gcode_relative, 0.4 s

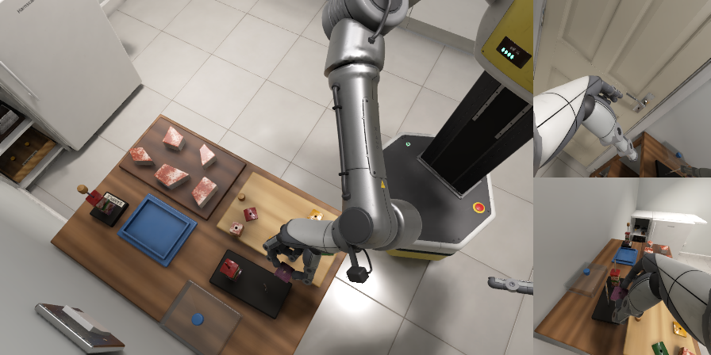R 787 0 139, 50 17 -85, 32 -95 0, 13, tips 16 30 122, 18 72 124, 7 47 74, -11 45 66. L 582 282 240, 78 -51 -37, -55 -84 2, 104, tips 9 10 133, 25 -112 135, 7 -113 135, -11 -113 131. Camera 862 91 834, -22 -35 -91, -79 61 -5

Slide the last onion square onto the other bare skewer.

T1 G91 G1 X39.5 Y-6.8 Z13.8 A-0.1 B0.2 C4.5 S0.0
T1 M100 (thumb) -0.6 0.9 -0.5
T2 G91 G1 X0.0 Y-0.1 Z0.0
